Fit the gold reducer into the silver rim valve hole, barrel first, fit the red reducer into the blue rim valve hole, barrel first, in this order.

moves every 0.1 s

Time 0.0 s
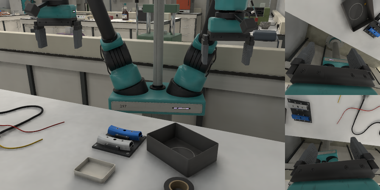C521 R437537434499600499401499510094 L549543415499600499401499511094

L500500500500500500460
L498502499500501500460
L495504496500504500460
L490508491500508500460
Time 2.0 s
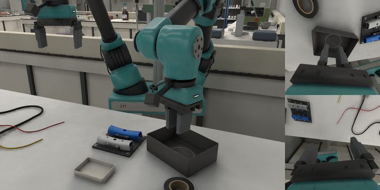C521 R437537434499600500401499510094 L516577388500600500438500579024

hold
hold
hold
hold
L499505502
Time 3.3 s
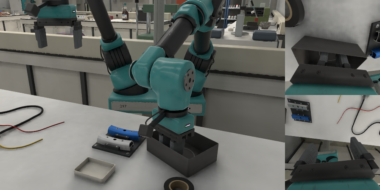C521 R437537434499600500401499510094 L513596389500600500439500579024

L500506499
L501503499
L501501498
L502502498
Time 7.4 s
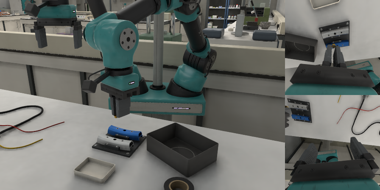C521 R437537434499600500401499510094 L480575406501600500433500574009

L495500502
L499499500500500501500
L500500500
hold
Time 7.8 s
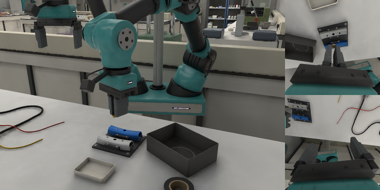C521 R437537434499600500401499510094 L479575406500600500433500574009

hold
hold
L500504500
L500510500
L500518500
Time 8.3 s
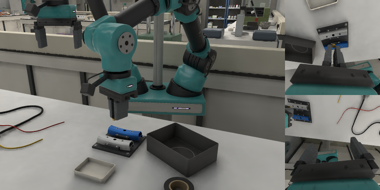C521 R437537434499600500401499510094 L479578406500600500433500574009

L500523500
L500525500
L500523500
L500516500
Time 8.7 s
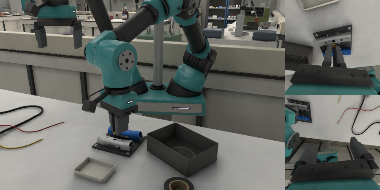C521 R437537434499600500401499510094 L479588406500600500433500574009

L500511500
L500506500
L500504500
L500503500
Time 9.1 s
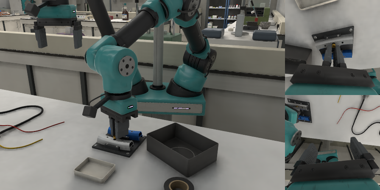C521 R437537434499600500401499510094 L479591406500600500433500574009

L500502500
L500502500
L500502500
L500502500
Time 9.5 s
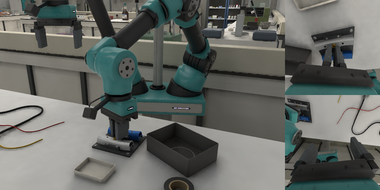C521 R437537434499600500401499510094 L479592406500600500433500574009

L500502500
hold
hold
L500500500500500500506
hold
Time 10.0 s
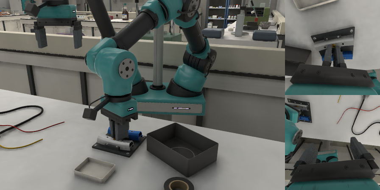C521 R437537434499600500401499510094 L479592406500600500433500574011

hold
hold
hold
L500498500
L500496500500500500485
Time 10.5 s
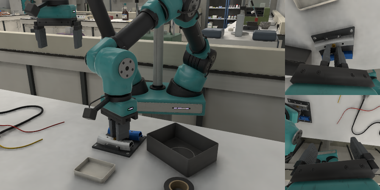C521 R437537434499600500401499510094 L479592406500600500433500574015

hold
hold
hold
hold
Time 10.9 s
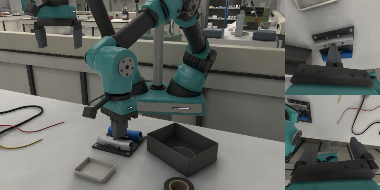C521 R437537434499600500401499510094 L479591406500600500433500574000

L499501500
L500503500
L500504500
L500504500
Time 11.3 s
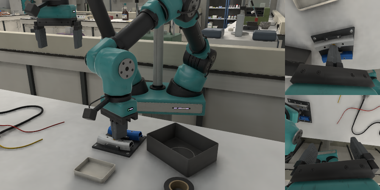C521 R437537434499600500401499510094 L479592406500600500433500574000

L500503500
hold
hold
L500495500
L500486500
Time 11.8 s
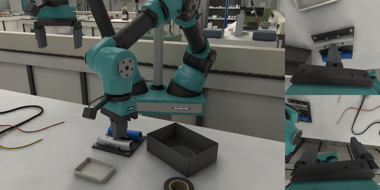C521 R437537434499600500401499510094 L479591406500600500433500574000

L501472499
L504465498
L514467492
L526479485500501499500
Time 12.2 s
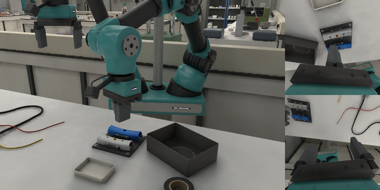C521 R437537434499600500401499510094 L484578403500600500433500574000

L537490479500502499500
L542497476500502500500
L545500474500502500500
L543501475500503500500
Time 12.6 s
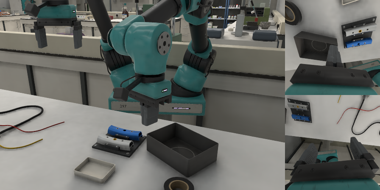C521 R437537434499600499401499510094 L499576394500600500435500576000

L544501475
L542500476500502500500
L535500480500502500500
L527500485
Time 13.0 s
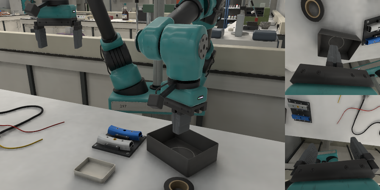C521 R437537434499600499401499510094 L518576383500600500438500579000

L518500490
L511500493500501500500
L505500497
hold
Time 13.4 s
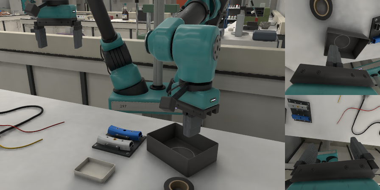C521 R437537434499600500401499510094 L523576380500600500439500579000

hold
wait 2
L499506499498500498500
L499513498495500496500
L499522497493500495500
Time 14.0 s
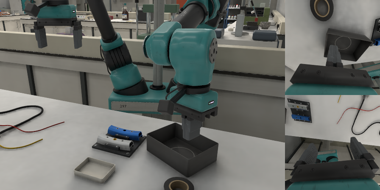C521 R437537434499600500401499510094 L523578380502600498439503579000

L499528496492500494500
L499530495495500496500
L499527495498500498500
L500523496
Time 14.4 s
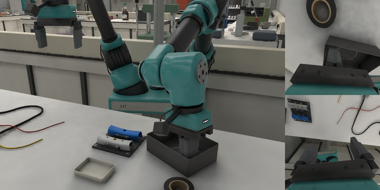C521 R437537434499600500401499510094 L522591378509599489439514578000

L501514496
L502508496
L501504497
L500503499
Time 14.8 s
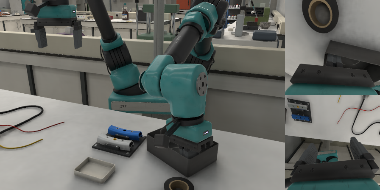C521 R437537434499600500401499510094 L523596376509599489439514578000

hold
L498501502
L497501504
L496501505
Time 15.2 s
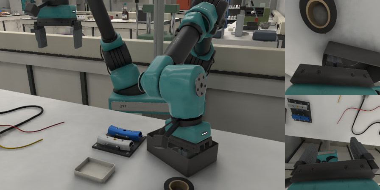C521 R437537434499600500401499510094 L522596377509599489439514578000

L496501504
L498500502
L499498501
L501497499
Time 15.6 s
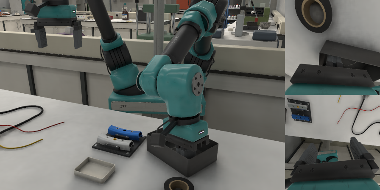C521 R437537434499600500401499510094 L521596378509599489439514578000

L503497496
L505499495
L503501496
L502503498
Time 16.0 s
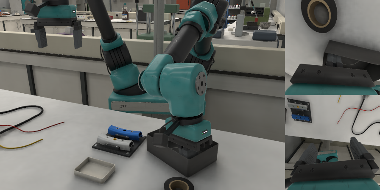C521 R437537434499600500401499510094 L522596376509599489439514578000

hold
L498502502
L496502504
L496501506
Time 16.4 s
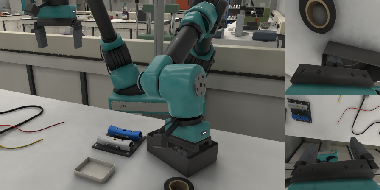C521 R437537434499600500401499510094 L522596377509599489439514578000

L495501506
L495502506
L496501505
L498500503
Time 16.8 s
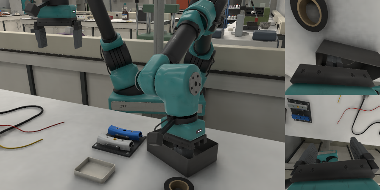C521 R437537434499600500401499510094 L520596379509599489439514578000

L499498502500500500520
L501496499501500501500
L502496497502500502500
L504498496503500503500
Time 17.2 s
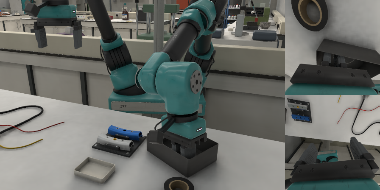C521 R437537434499600500401499510094 L520595379508599490439513578012

L504500497503500502500
L502500498
hold
hold
